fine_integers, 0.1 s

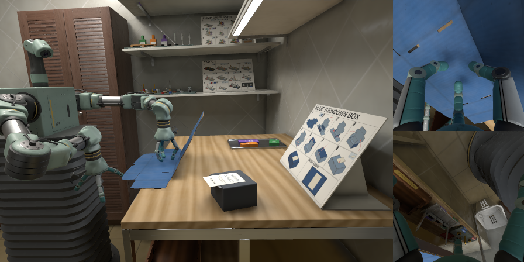R 331 -161 795, 6 10 -99, -45 89 6, 142, tips 0 -109 127, 96 55 129, -95 55 129. L 577 17 878, 0 0 -100, 100 -1 0, 46, tips 0 31 147, 27 -16 146, -27 -15 146. Base. Camera 780 -1042 1218, -5 98 -20, 100 4 -4
33136,-16065,79511,-6987,29725,1283,14210,0,-10892,12707,9598,5504,12884,-9522,5458,12898,57692,1733,87806,-22273,-22111,-7,4600,0,3117,14690,2687,-1567,14647,-2655,-1543,14620,0,0,0

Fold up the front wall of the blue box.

35238,-14096,79480,-6991,29719,1288,14210,0,-10919,12764,9595,5494,12892,-9564,5515,12938,57642,1703,86171,-22321,-22157,-58,4573,0,3114,14694,2685,-1520,14664,-2690,-1552,14629,-18,7,2
